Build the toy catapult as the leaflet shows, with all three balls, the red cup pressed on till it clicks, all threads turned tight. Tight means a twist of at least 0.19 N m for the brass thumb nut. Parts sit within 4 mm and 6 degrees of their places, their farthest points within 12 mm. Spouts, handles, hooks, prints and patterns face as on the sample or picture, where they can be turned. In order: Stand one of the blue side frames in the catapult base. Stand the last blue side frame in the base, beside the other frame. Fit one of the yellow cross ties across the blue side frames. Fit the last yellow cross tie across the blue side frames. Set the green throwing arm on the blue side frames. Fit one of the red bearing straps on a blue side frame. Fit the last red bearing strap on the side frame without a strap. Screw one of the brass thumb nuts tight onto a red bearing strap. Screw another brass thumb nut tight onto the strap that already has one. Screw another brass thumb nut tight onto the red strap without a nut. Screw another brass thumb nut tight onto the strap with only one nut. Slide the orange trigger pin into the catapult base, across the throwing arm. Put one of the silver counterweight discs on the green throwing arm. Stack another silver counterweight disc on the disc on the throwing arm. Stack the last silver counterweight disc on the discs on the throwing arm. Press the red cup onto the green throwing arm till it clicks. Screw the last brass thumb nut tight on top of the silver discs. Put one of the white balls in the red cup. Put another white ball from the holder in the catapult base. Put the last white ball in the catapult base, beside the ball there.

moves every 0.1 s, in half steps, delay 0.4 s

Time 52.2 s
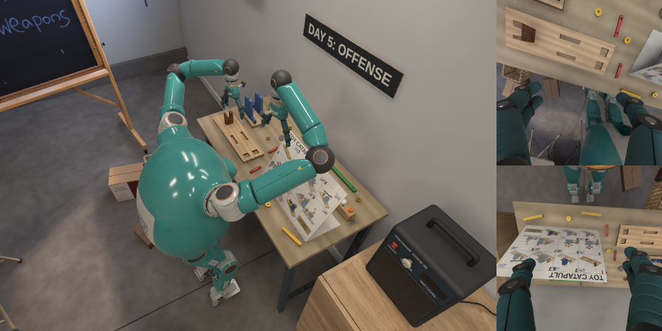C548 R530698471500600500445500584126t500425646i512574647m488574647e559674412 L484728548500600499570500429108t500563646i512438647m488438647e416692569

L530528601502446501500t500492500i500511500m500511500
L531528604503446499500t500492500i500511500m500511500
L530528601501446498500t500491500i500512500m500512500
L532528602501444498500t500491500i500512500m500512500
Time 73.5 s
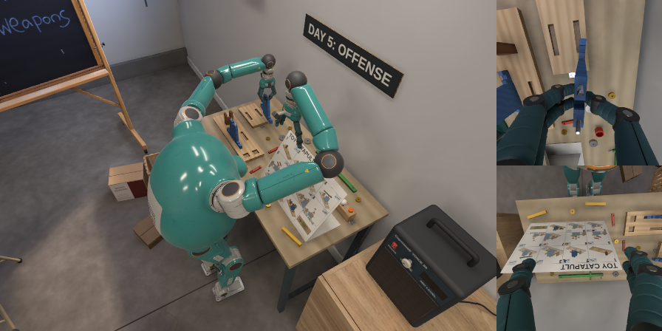C548 R543697469500600500454501589126t500425646i512574647m488574647e566674407 L528752600500600500596500529007t500513645i512489647m488489646e459706577

hold
B497496503
B493490509
B489483515
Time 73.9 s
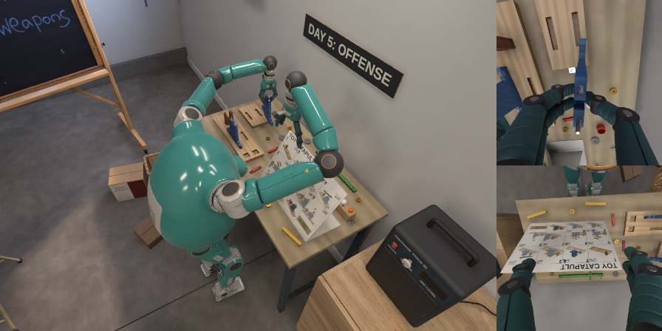C548 R543697469500600500454501589126t500425646i512574647m488574647e566674407 L530752598500600500596501528007t500513645i512489647m488489646e459706577

B485476521
B481471525
B479467528
B478466529
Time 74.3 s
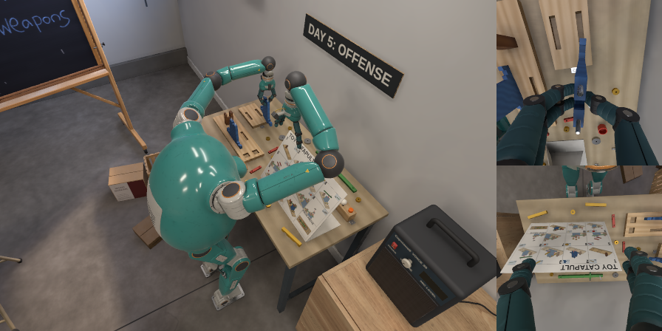C548 R542698468500600499453501588126t500425646i512574647m488574647e566674406 L526753596499600499595501530007t500513645i512489647m488489646e457706575

B478466530
B480468528
B482471525
B484476521
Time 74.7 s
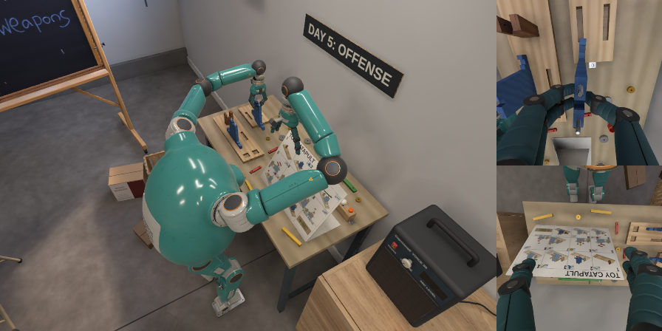C548 R538697458500600499446501584126t500425646i512574647m488574647e567674400 L513753586500600499593501537007t500513645i512489647m488489646e447706561

B488482516
B493489510
hold
hold
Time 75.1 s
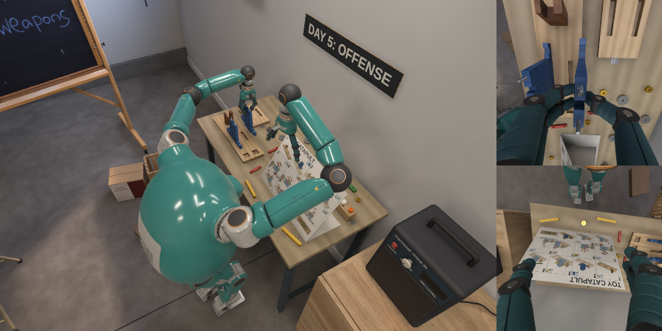C548 R536697449500600500439500580126t500425646i512574647m488574647e569674393 L500752574500600500590500545007t500513645i512489647m488489646e435706543

L500502503
hold
hold
hold
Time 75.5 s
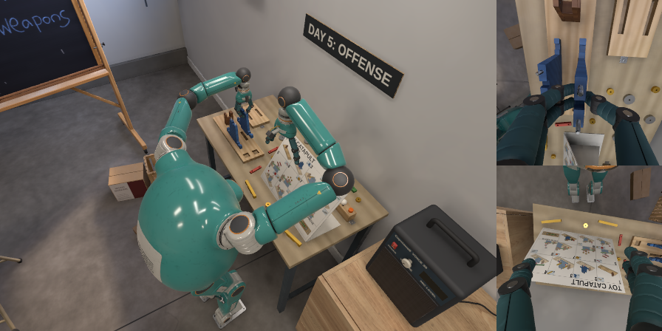C548 R535697446500600500437500578126t500425646i512574647m488574647e570674390 L496752570500600500588500547007t500513645i512489647m488489646e431706536

hold
L500502500
L500514500
L499526502
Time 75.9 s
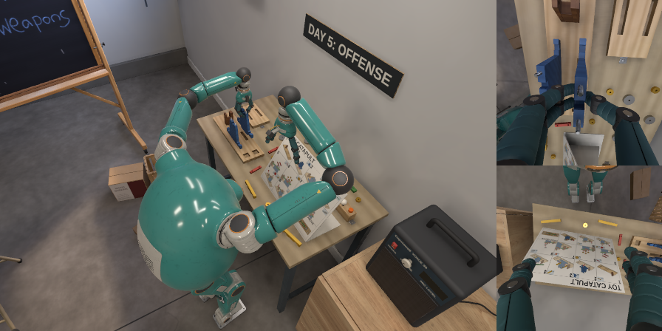C548 R535697446500600500437500578126t500425646i512574647m488574647e570674391 L496752570500600500588500547007t500513645i512489647m488489646e431706536

L499532502500502500500
L500528500
L500518500
hold
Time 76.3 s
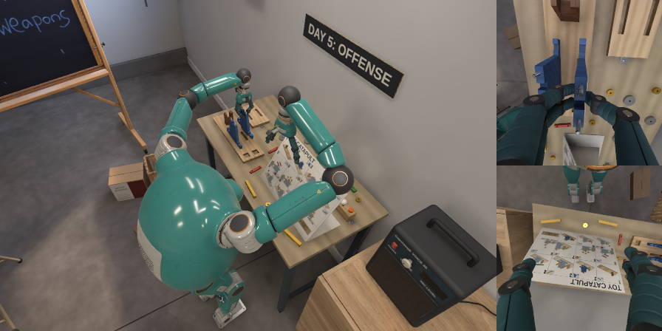C548 R535697446500600500437501578126t500425646i512574647m488574647e570674391 L496754570500600500588500547007t500513645i512489647m488489646e431707536

hold
hold
L505502507494500508500
L510506513487500513500
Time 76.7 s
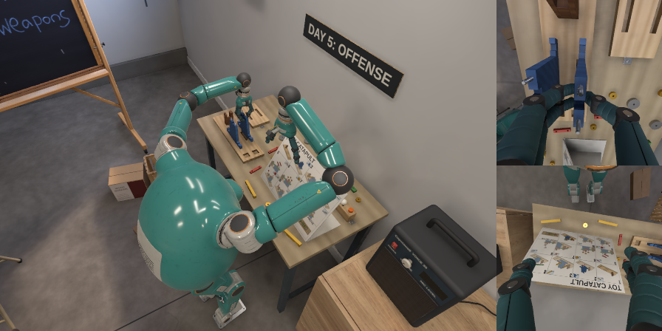C548 R535697447500600500437501578126t500425646i512574647m488574647e570674391 L496760571500600500589500546007t500513645i512489647m488489646e431709536

L515508513484500516500
L511506512486500514500
L506506505492502509500
L502506501
hold
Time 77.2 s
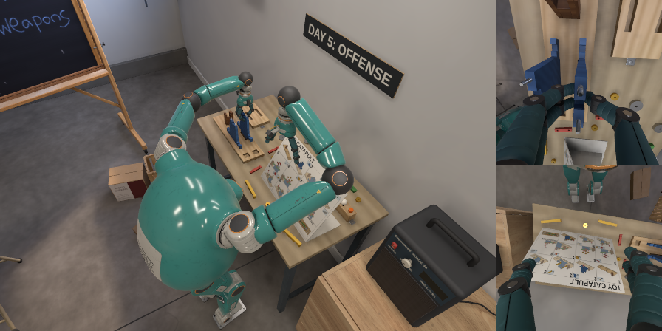C548 R535697446500600500437501578126t500425646i512574647m488574647e570674391 L497760572495600494589507546007t500513645i512489647m488489646e437709535

L500502503
L502500504
L503500505
L499500507501500498500
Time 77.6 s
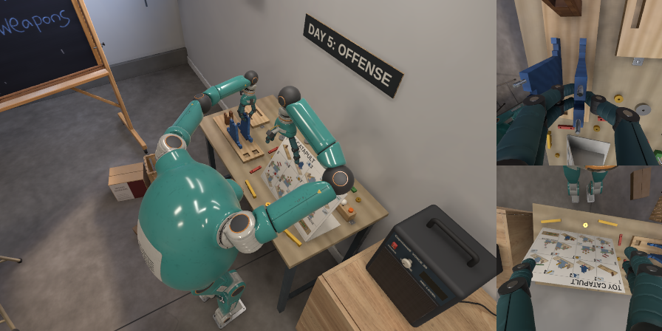C548 R535697446500600500437501578126t500425646i512574647m488574647e570674391 L498762573488598488588516544007t500513645i512489647m488489646e448709533

L496500505503498497500
L497500497507498498500
L499502489511500499500
L499504486511500499500
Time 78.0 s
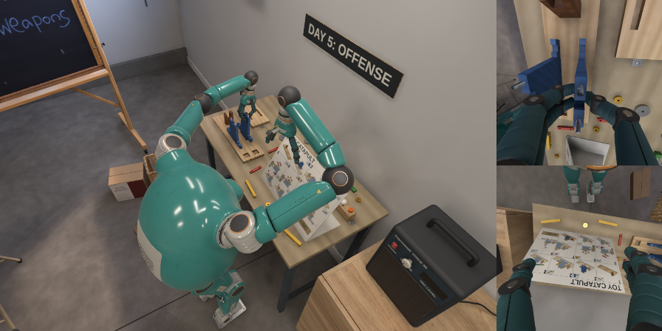C548 R535697446500600500437501578126t500425646i512574647m488574647e570674391 L499762574488599488588516544007t500513645i512489647m488489646e449709533

L496506486511500496500
L493506489508500494500
L489506491505500491500
L488506493503500490500
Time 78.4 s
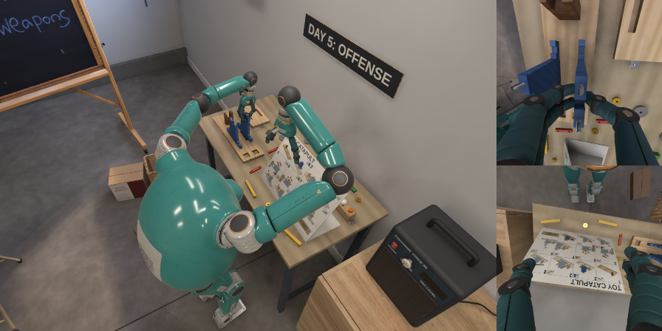C548 R535697446500600500437500578126t500425646i512574647m488574647e570674391 L498762573489599493588513546007t500513645i512489647m488489646e444710534

L488508495502500491500
L493508496
hold
Lt500468479i500530483m500529484
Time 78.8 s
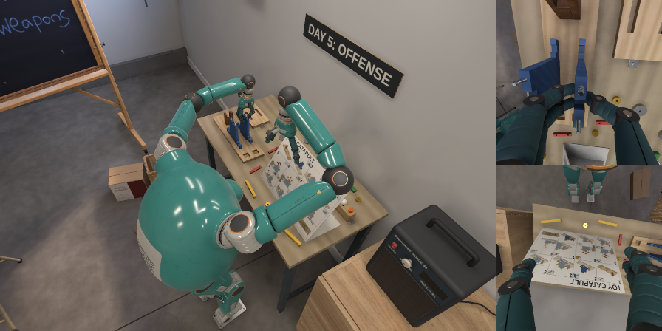C548 R535697446500600500437500578126t500425646i512574647m488574647e570674391 L497762571493600499588506546007t500513645i512489647m488489646e436710535

hold
hold
L500514500
L500524500
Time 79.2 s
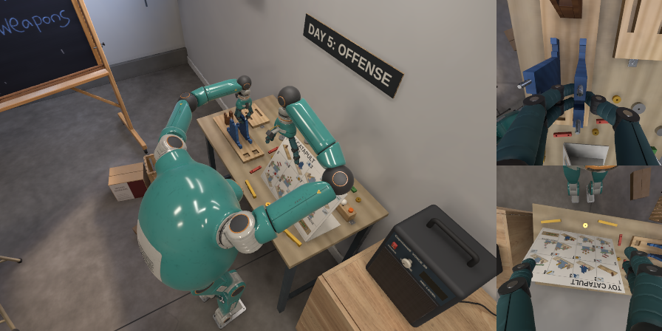C548 R535697446500600500437500578126t500425646i512574647m488574647e570674391 L495763570497600500589502546007t500513645i512489647m488489646e431710536

L500532500
L500534500
L499520502
L499504502
L499502502t500467479i500528485m500528485
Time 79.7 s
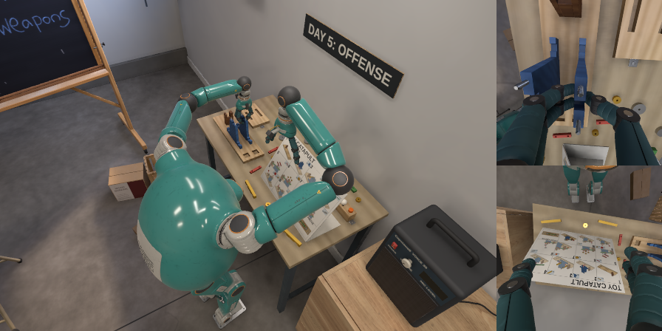C548 R535697446500600500437500578126t500425646i512574647m488574647e570674391 L496764570498600500589502547007t500513644i512489646m488489646e431711536

hold
L500502500
hold
Lt500474485i500522489m500522489
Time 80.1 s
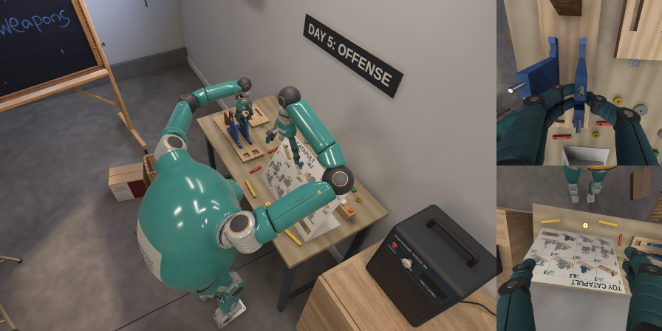C548 R535698446500600500437501578126t500425646i512574647m488574647e570674391 L496766570497600500589503546007t500513644i512489646m488489646e431712536

Lt500491496i500508497m500508497
L500500500t500501500i500499500m500499500
Lt500502500i500498500m500498500
L500496500t500502500i500497500m500497500
L500484500t500503500i500496500m500496500
L502468501
L503448500500506500500i500497500m500497500
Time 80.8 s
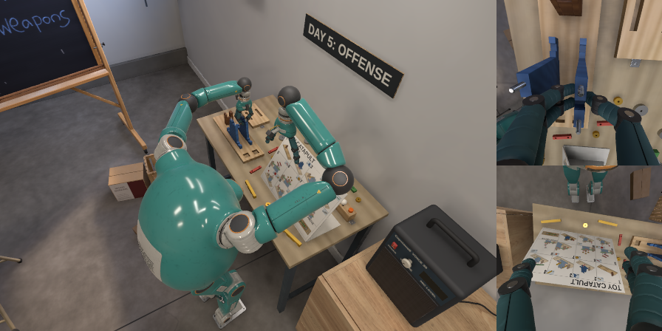C548 R535697446500600500437500578126t500425646i512574647m488574647e570674391 L495765570497600500589503546010t500515645i512488647m488488646e431711536

L503432497498516499500i500497500m500497500
L502428488498538499500
L501434477498560499500t500501501i500498500
L503466456498572499500m500499500
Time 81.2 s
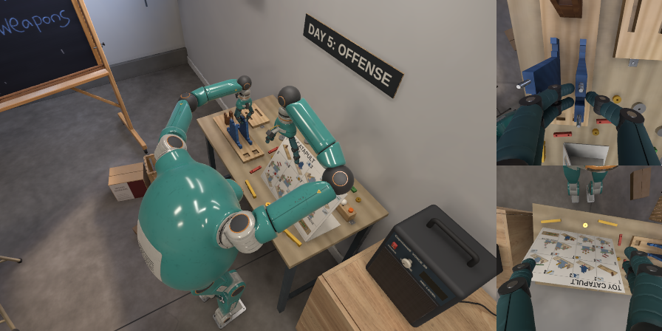C548 R535697446500600500437501578126t500425646i512574647m488574647e570674391 L496762570497600500589503546017t500518645i512484647m488484646e431710536

L504500436498576499500
L506522421498576499500
L507530414498578499500
L506534411498578499500
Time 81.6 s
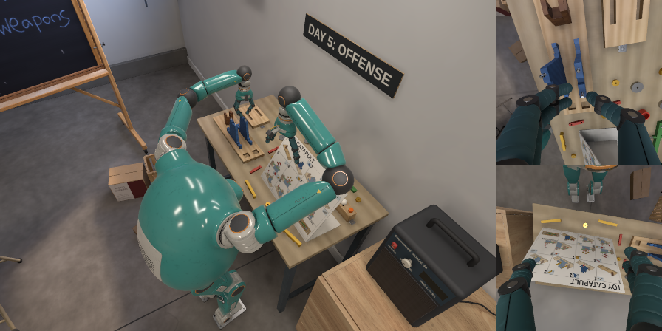C548 R535697446500600500437501578126t500425646i512574647m488574647e570674391 L496747567498600500598502521020t500519645i512482647m488482646e431704536

L506534411498578499500
L508534413498578499500
L506534411498580499500
L506534411498578499500
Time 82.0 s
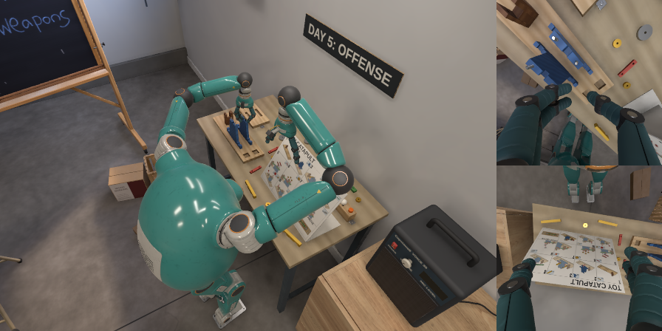C548 R535697446500600500437501578126t500425646i512574647m488574647e570674391 L497750552499600501593502464022t500520646i512481647m488481646e426705536

L508534413498578499500
L508534413498578499500
L508534413498578499500
L506532411500578500500
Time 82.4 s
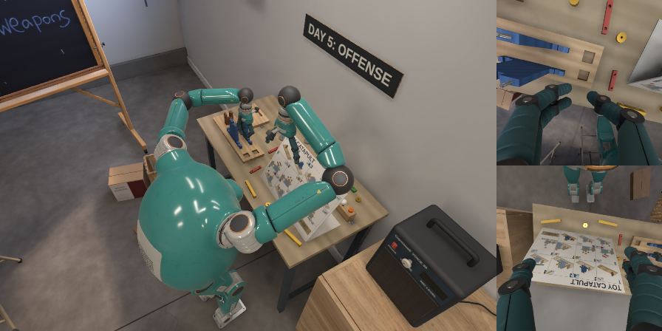C548 R535697446500600500437501578126t500425646i512574647m488574647e570674391 L499757532500600501557501418022t500520646i512481647m488481647e425709536

L506532411501580498500
L508532413501580498500
L508534413500578500500
L508534413500578500500
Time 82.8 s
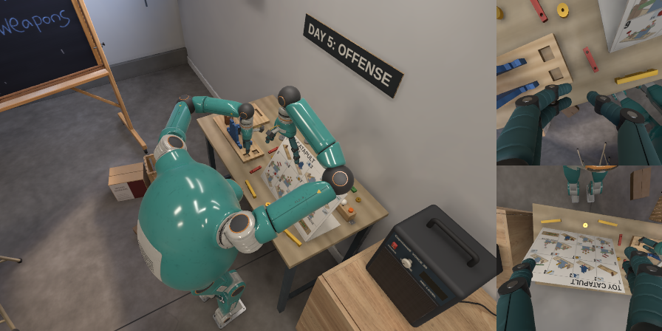C548 R535697446500600500437501578126t500425646i512574647m488574647e570674391 L501765513501600501501501400022t500520646i512481647m488481647e430714536

L507534414501576498500
L506538424501568498500
L504542439500556500500
L502542463500534500500
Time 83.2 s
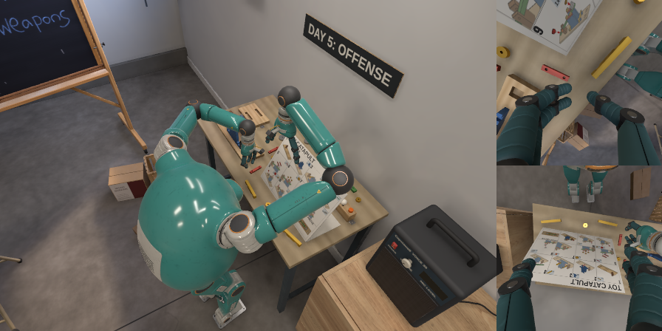C548 R535697446500600500437501578126t500425646i512574647m488574647e570674391 L503772494502600501444502417022t500520646i512481647m488481647e440720534

L500534487500512500500
L500520497
hold
hold
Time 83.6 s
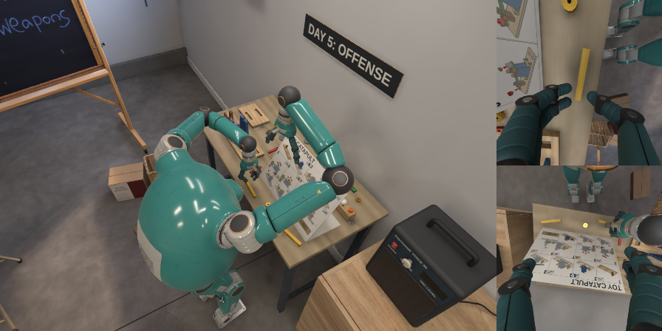C548 R535697446500600500437501578126t500425646i512574647m488574647e570674391 L504780477503600502411503455022t500520646i512481647m488481646e450727530

hold
L502512501t500502500i500498500m500498500
L503526503
L503532500i500499500
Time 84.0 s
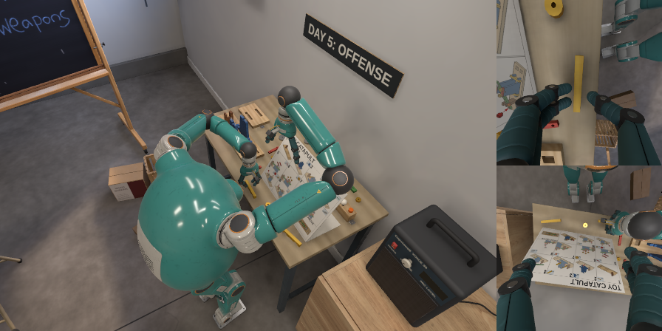C548 R535697446500600500437501578126t500425646i512574647m488574647e570674391 L504785475503600502408503460022t500520646i512481647m488481646e451730529

L503532500
L500530500
L500524500
L500514500
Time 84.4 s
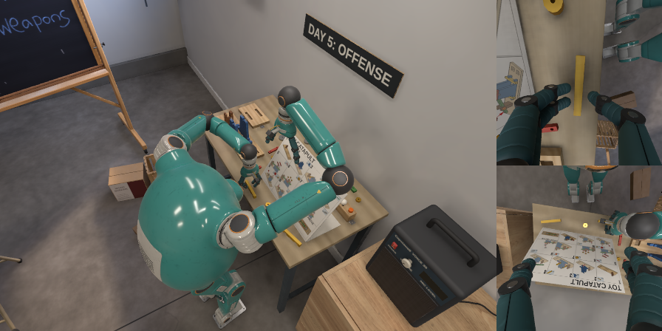C548 R535697446500600500437501578126t500425646i512574647m488574647e570674391 L505789476503600502408503460025t500521646i512480647m488480647e451731528

hold
hold
hold
Lt500494500i500505500m500505500
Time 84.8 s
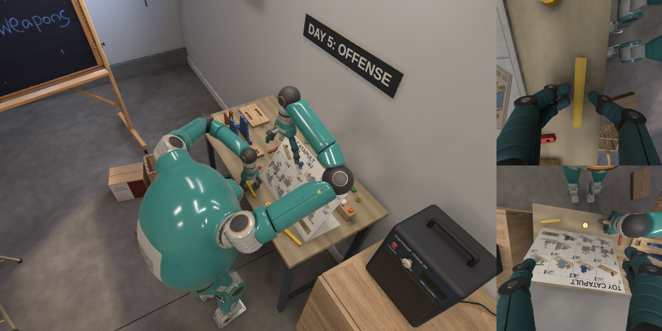C548 R535697446500600500437501578126t500425646i512574647m488574647e570674391 L505794476503600502408503460025t500522646i512480647m488479647e450734527

hold
Lt500494500i500505500m500505500
Lt500494500i500506500m500505500
Lt500494500i500505500m500505500
Lt500497500i500506500m500505500
Lt500493497i500505498m500505498
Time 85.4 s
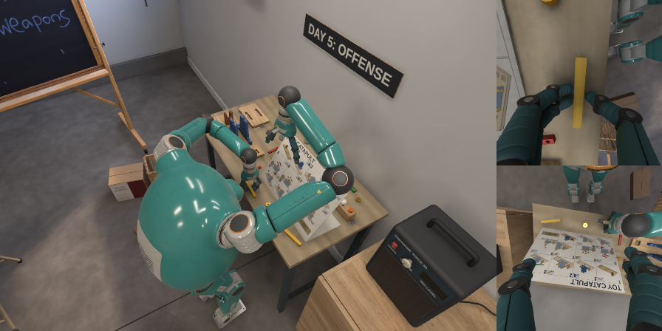C548 R535697446500600500437501578126t500425646i512574647m488574647e570674391 L505795476503600502408503460017t500517646i512483647m488483647e450735527

Lt500482491i500514494m500513494
Lt500472483i500522488m500521489
Lt500470481i500524487m500523488
Lt500470482i500524488m500523489
hold
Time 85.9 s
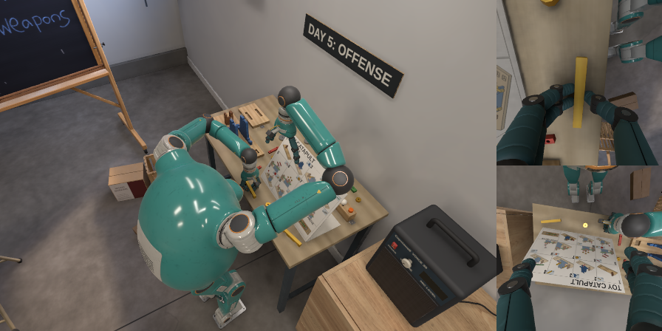C548 R535697446500600500437501578126t500425646i512574647m488574647e570674391 L505794476503600502408503460010t500514646i512487648m488486647e450734527

Lt500471483i500525488
hold
hold
L500484500
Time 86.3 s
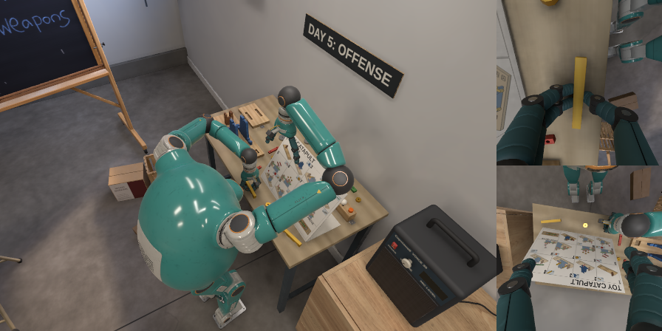C548 R535697446500600500437501578126t500425646i512574647m488574647e570674391 L505795476503600502408503460007t500512645i512487647m488487646e450735527

L497466503
L489454519500494500500
L477452540500484500500
L460462563499476502500
L450476578499470502500
L447482586500466500500
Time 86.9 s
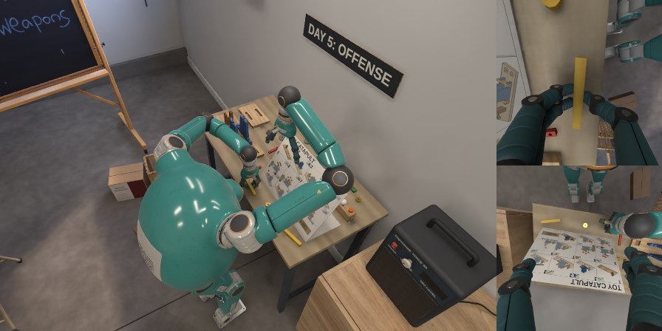C548 R535697446500600500437500578126t500425646i512574647m488574647e570674391 L504790476503600501409503460007t500512645i512487647m488487646e450733528

L447482588500464500500
L446480590499464502500
L446480590499466502500
L447482588502466501500
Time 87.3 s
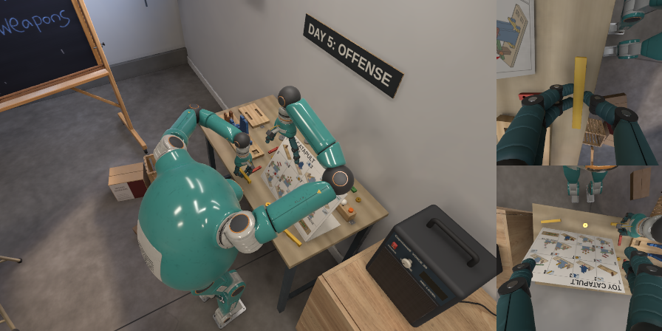C548 R535697447500600500437500578126t500425646i512574647m488574647e570674391 L495782491502600501418503443007t500512645i512487647m488487646e437725534

L445482587502466501500
L445482587500466500500i500525487m500524488e429440482
L446482590500466500500
L447480588502466501500
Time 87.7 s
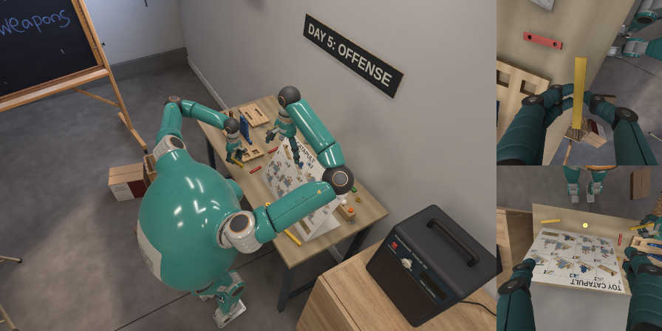C548 R535697446500600500437500578126t500425646i512574647m488574647e570674390 L483778510502600501436502423007t500512645i512487647m488487646e415714535

L446480590502464501500
L446482590500464500500
L446482590500466500500
L450482591502464501500
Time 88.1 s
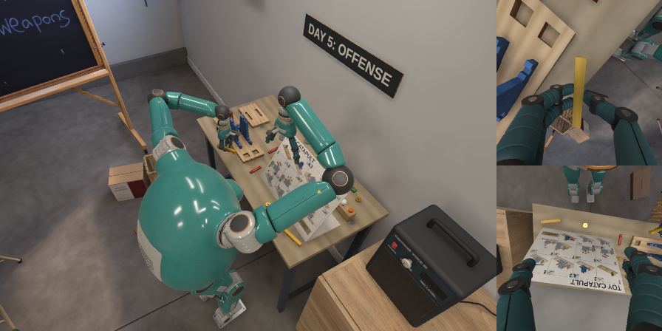C548 R535697446500600500437500578126t500425646i512574647m488574647e570674391 L471774530501600502458502409007t500512645i512487647m488487646e399702532

L459482593502462501500
L482484597502460501500
L505488600502458501500
L535492595502458501500
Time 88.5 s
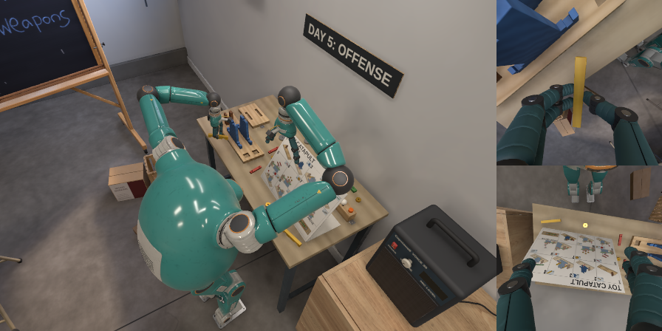C548 R535697446500600500437500578126t500425646i512574647m488574647e570674391 L459770549500600502484502401007t500512645i512487647m488487646e390694527

L559496588502460501500e585550535
L572498579503464500500
L577502567503468500500
L572518542502474501500
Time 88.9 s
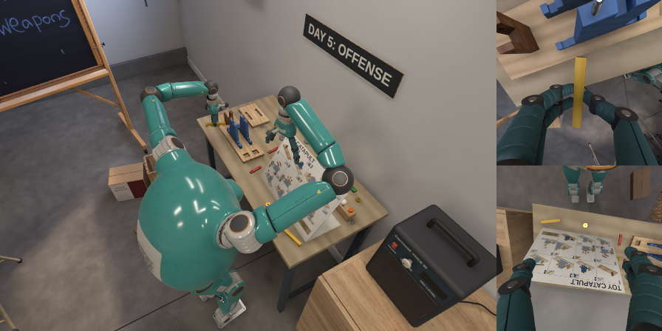C548 R535697446500600500437500578126t500425646i512574647m488574647e570674391 L456767571499600502514502401007t500512645i512487647m488487646e393697529

L562532516502480501500
L546548486503488500500
L531558466503496500500
L516554469
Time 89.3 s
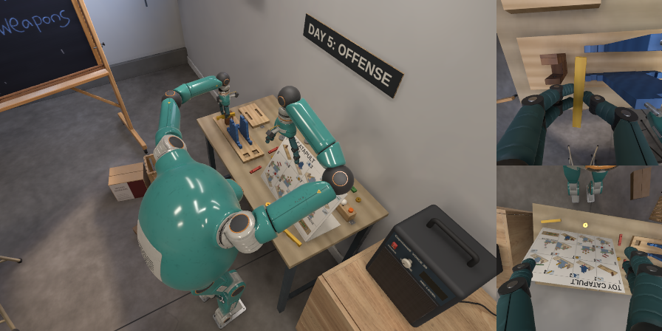C548 R535697446500600500437501578126t500425646i512574647m488574647e570674391 L471767586499600502540502408007t500512645i512487647m488487646e413707535

L508538484
L505520494
L501506498
hold
